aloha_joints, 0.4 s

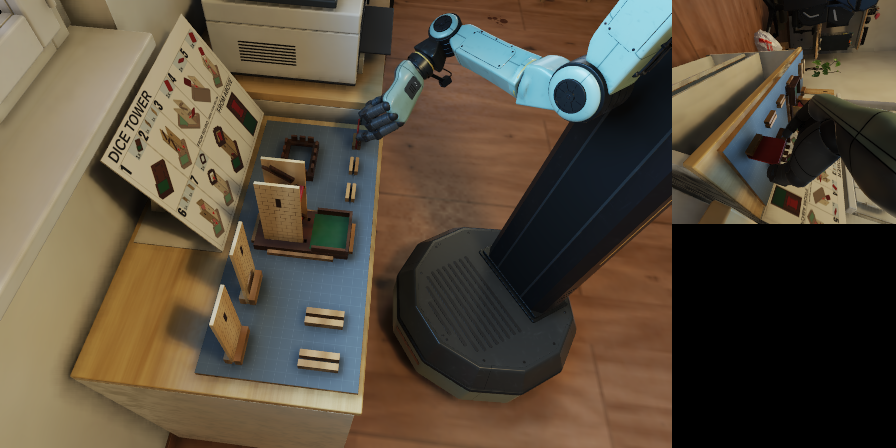R joints 84 1 80 58 -90 -164, 319 -354 798, 64 -41 -65, 54 84 0, 36, tips 20 18 149, 20 93 150, 8 52 89, -13 48 79. Torso joints 749. Base. Camera 735 295 1527, -26 -49 -83, -90 44 3
[1.471, 0.013, 1.390, 1.009, -1.578, -2.865, 0.31, 0.020, 0.018, 0.149, 0.020, 0.093, 0.150, 0.008, 0.052, 0.089, -0.013, 0.048, 0.079, 0.749, 0.000, 0.000, 0.000]

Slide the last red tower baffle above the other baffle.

[1.454, 0.033, 1.337, 1.011, -1.545, -2.883, 0.32, 0.020, 0.017, 0.149, 0.020, 0.095, 0.150, 0.008, 0.052, 0.090, -0.013, 0.048, 0.080, 0.749, 0.000, 0.000, 0.000]
